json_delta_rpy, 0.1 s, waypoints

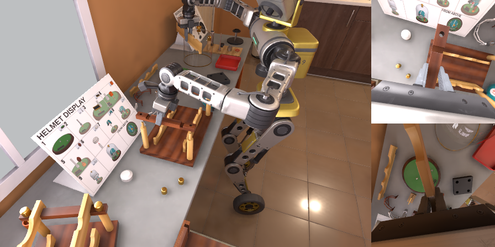R 410 -333 250, 1 0 -100, -91 -41 -1, 12. L 493 337 212, 25 -7 -97, -28 -96 0, 25. Base. Camera 374 987 785, 3 -74 -67, -100 -4 0

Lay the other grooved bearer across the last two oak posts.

{"right": {"position": {"x": -0.2, "y": 0.7, "z": -0.3}, "rotation": {"roll": 0.2, "pitch": 0.3, "yaw": -0.6}, "grip": 0.00}, "left": {"position": {"x": -0.4, "y": -1.8, "z": -5.0}, "rotation": {"roll": -0.1, "pitch": 0.0, "yaw": 0.2}, "grip": 0.00}}
